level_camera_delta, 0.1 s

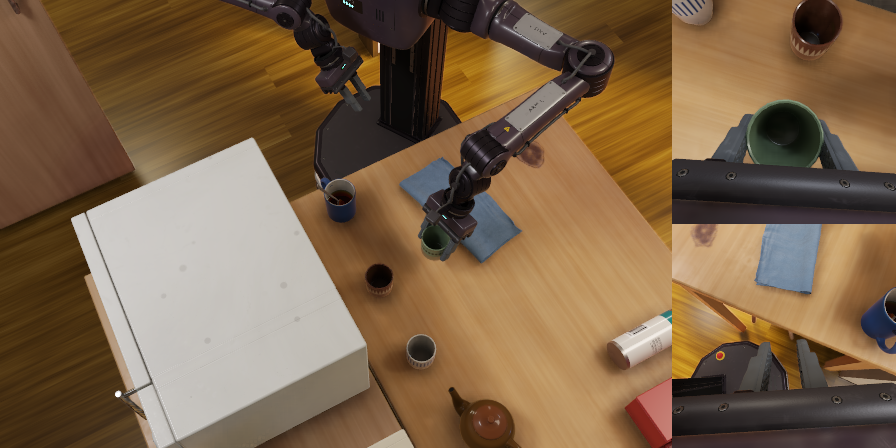R -27 1462 1079, 49 80 -34, -57 0 -82, 26. L 130 1525 728, -30 92 -25, -63 0 78, 63. Camera 2353, -5 89 46, 100 6 0

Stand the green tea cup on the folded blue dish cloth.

R500500500 L523507543500510500492
